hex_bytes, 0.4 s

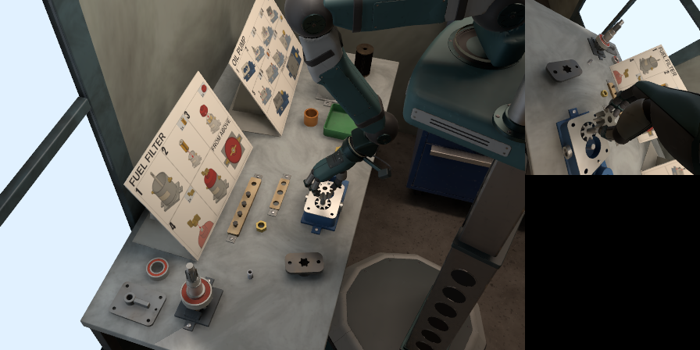R 134 1072 837, -3 99 15, -97 0 -22, 28, tips 16 25 124, 24 68 125, 6 68 125. Camera 1207, -2 77 64, 100 2 0

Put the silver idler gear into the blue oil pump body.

68B742A558467ED9CEDD2800800800800800800800800800
